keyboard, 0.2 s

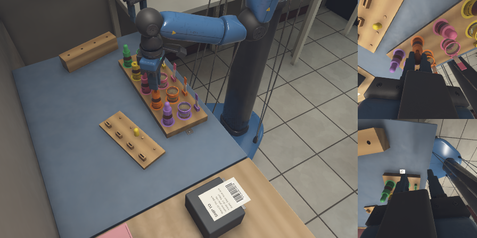R -165 648 1074, 0 100 0, 71 0 70, 46. L -79 659 692, 0 100 0, 27 0 96, 15. Base. Camera 792, 0 77 63, 100 0 0

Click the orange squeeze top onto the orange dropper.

L> f2 x15
